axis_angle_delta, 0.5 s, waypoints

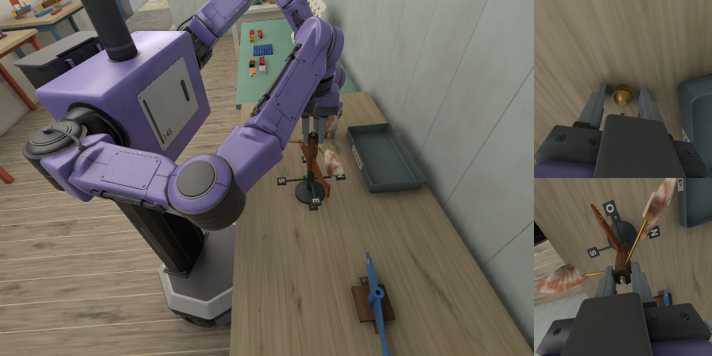R 470 25 1007, 0 0 -100, 99 17 0, 25. L 478 300 815, 0 0 -100, 97 -22 0, 48. Base. Camera 529 -489 1402, -24 65 -72, 96 26 -8

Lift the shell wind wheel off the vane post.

right position: 0.0 0.0 4.7; rotation: 0.37 0.81 -0.46 0.1; gripper: 0.0
left position: -0.1 0.0 0.1
base: 0.0 0.0 0.0
